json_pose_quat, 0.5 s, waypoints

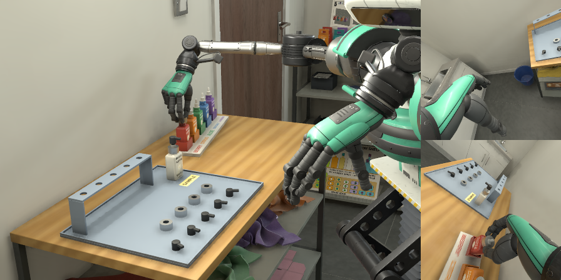R 500 -537 114, 0 0 -100, 59 81 0, 22, tips 16 27 124, 24 64 125, 7 65 125, -10 43 56, -22 42 51. L 370 363 274, 0 0 -100, -100 0 0, 96, tips 15 12 123, 21 -106 124, 4 -106 125, -13 -107 122, -28 -104 102. Base. Camera 653 1094 636, -14 -93 -34, -99 16 -3
{"right": {"position": [0.500, -0.537, 0.114], "rotation": [0.001, -0.309, -0.951, 0.002], "gripper": 0.022, "thumb": [0.016, 0.027, 0.124], "index": [0.024, 0.064, 0.125], "middle": [0.007, 0.065, 0.125], "ring": [-0.010, 0.043, 0.056], "little": [-0.022, 0.042, 0.051]}, "left": {"position": [0.370, 0.363, 0.274], "rotation": [0.000, 0.707, -0.707, 0.000], "gripper": 0.096, "thumb": [0.015, 0.012, 0.123], "index": [0.021, -0.106, 0.124], "middle": [0.004, -0.106, 0.125], "ring": [-0.013, -0.107, 0.122], "little": [-0.028, -0.104, 0.102]}, "base": [0.000, 0.000, 0.000]}

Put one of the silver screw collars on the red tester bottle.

{"right": {"position": [0.500, -0.536, 0.113], "rotation": [0.001, -0.457, -0.889, 0.002], "gripper": 0.007, "thumb": [0.017, 0.040, 0.121], "index": [0.023, 0.056, 0.123], "middle": [0.006, 0.059, 0.123]}, "left": {"position": [0.370, 0.364, 0.274]}}
